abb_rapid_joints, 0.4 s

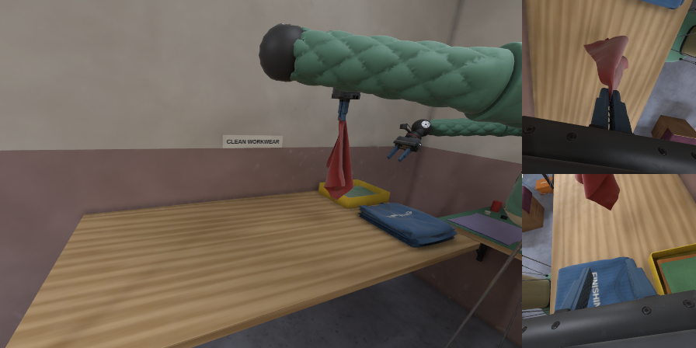R joints 82 60 -92 117 113 -48 -46, 681 -151 329, 0 71 -71, 100 0 0, 49. L joints 100 54 -87 116 100 -97 -27, 682 225 505, 0 1 -100, -100 0 0, 4. Torso joints 833. Base. Camera -81 924 531, 87 -40 -28, -40 -91 7
T_ROB_R: MoveAbsJ [82.2,59.8,-91.8,116.8,112.9,-48.4,-45.8], vmax, fine, tool0;
T_ROB_R: g_MoveTo 49.5;
T_ROB_L: MoveAbsJ [100.2,53.6,-86.7,116.2,100.1,-97.4,-26.6], vmax, fine, tool0;
T_ROB_L: g_MoveTo 4.0;
Set_torso [832.8];
Set_base [0.0,0.0,0.0];

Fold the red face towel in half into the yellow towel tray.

T_ROB_R: MoveAbsJ [82.0,60.1,-91.7,116.6,113.2,-48.5,-46.4], vmax, fine, tool0;
T_ROB_L: MoveAbsJ [100.2,53.2,-86.7,116.1,100.1,-97.5,-26.5], vmax, fine, tool0;
T_ROB_L: g_MoveTo 2.1;
